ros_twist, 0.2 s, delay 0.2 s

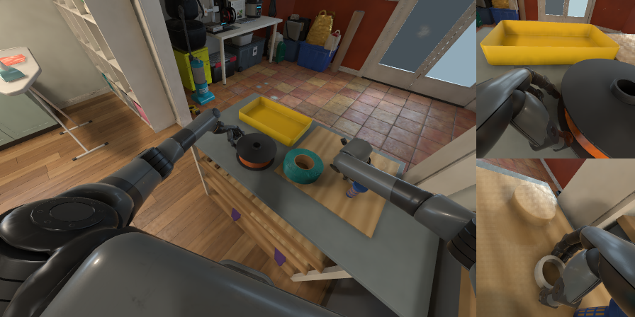R 648 -349 824, -1 -1 -100, 22 -98 0, 58, tips 17 10 124, 27 84 125, 6 85 125, -13 40 67. L 691 211 826, -19 -60 -77, -97 23 6, 39, tips 17 -8 123, 27 -84 125, 6 -44 75, -13 -40 67. Base. Camera 122 25 1437, 59 20 -78, 32 -95 0

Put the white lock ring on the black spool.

right_twist: {linear: {x: 0.000, y: 0.000, z: 0.000}, angular: {x: 0.00, y: 0.00, z: 0.00}}
right_gripper: {position: 0.039}
right_thumb: {thumb_x: 0.005, thumb_y: 0.042, thumb_z: -0.005}
right_index: {index_x: -0.001, index_y: -0.011, index_z: 0.000}
right_middle: {middle_x: 0.000, middle_y: -0.007, middle_z: -0.005}
right_ring: {ring_x: 0.000, ring_y: 0.000, ring_z: -0.012}
left_twist: {linear: {x: 0.000, y: 0.000, z: 0.000}, angular: {x: 0.00, y: 0.00, z: 0.00}}
left_gripper: {position: 0.039}
left_thumb: {thumb_x: 0.000, thumb_y: 0.000, thumb_z: 0.000}
left_index: {index_x: 0.000, index_y: 0.000, index_z: 0.000}
left_middle: {middle_x: 0.000, middle_y: 0.000, middle_z: 0.000}
left_ring: {ring_x: 0.000, ring_y: 0.000, ring_z: 0.000}
cmd_vel: {linear: {x: 0.000, y: 0.000}, angular: {z: 0.00}}
